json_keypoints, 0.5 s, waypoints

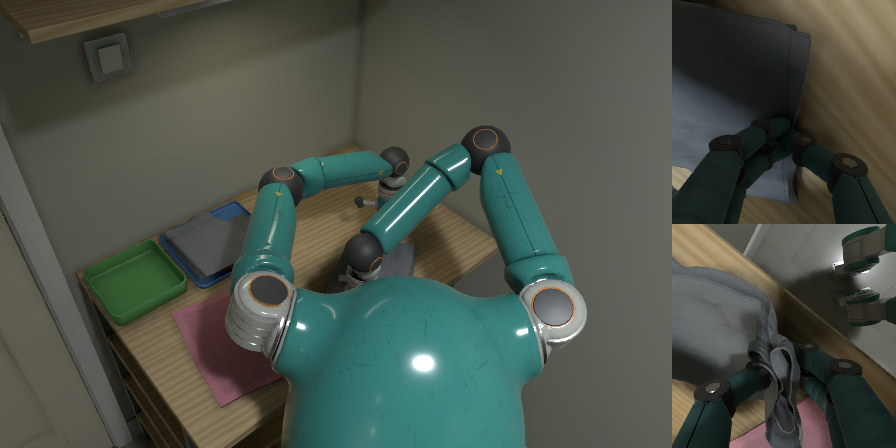R 278 53 859, 20 -4 -98, -97 16 -21, 0, tips 0 -10 145, 12 4 147, -12 5 147. L 534 -21 821, -14 2 -99, 98 -14 -14, 0, tips 0 5 145, 12 -2 147, -12 1 145. Base. Camera -494 146 1820, 74 -3 -67, 0 -100 4
{"right": {"points": [254.2, 57.5, 976.2, 288.1, 51.5, 860.9, 268.8, 54.6, 856.8], "thumb": [0.0, -9.8, 145.4], "index": [11.5, 4.3, 146.9], "middle": [-11.5, 4.7, 147.2]}, "left": {"points": [550.6, -23.0, 939.6, 543.8, -22.5, 819.4, 524.2, -19.6, 822.1], "thumb": [0.0, 5.0, 144.8], "index": [11.5, -2.5, 147.0], "middle": [-11.5, 1.4, 144.7]}, "base": [0.0, 0.0, 0.000]}

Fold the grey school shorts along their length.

{"right": {"points": [254.3, 57.5, 976.3, 288.4, 51.4, 861.0, 268.7, 54.7, 856.8], "thumb": [0.0, 15.6, 130.7], "index": [11.5, -15.6, 136.0], "middle": [-11.5, -15.8, 135.9]}, "left": {"points": [547.0, -22.4, 956.3, 540.1, -21.9, 836.0, 520.5, -19.0, 838.8], "thumb": [0.0, -10.2, 136.4], "index": [11.5, 12.3, 139.6], "middle": [-11.5, 10.2, 139.6]}}
